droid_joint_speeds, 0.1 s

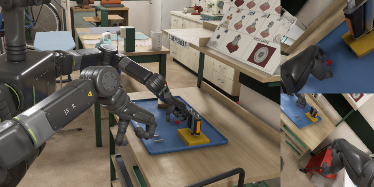R joints 106 67 -80 121 92 -71 21, 425 -216 222, 0 0 -100, 82 57 0, 32, tips 16 15 109, 15 80 110, 6 43 74, -10 40 66, -22 39 59. L joints 87 59 -99 97 49 -61 73, 558 353 10, 0 0 -100, -93 -36 0, 17, tips 17 -25 107, 17 -70 107, 6 -44 74, -10 -40 66, -21 -39 60. Torso joints 264. Base. Camera 495 -926 638, -8 93 -36, 100 9 1

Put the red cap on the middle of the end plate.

[0.00, 0.00, 0.00, 0.00, 0.00, 0.00, 0.00, 0.66, 0.000, 0.000, 0.000, 0.000, 0.000, 0.000, 0.000, 0.000, 0.000, 0.000, 0.000, 0.000, 0.000, 0.000, 0.000, -0.03, -0.02, -0.02, -0.02, -0.03, 0.04, 0.03, 0.82, 0.000, 0.000, 0.000, 0.000, 0.000, 0.000, 0.000, 0.000, 0.000, 0.000, 0.000, 0.000, 0.000, 0.000, 0.000, 0.000, 0.000, 0.000, 0.00]
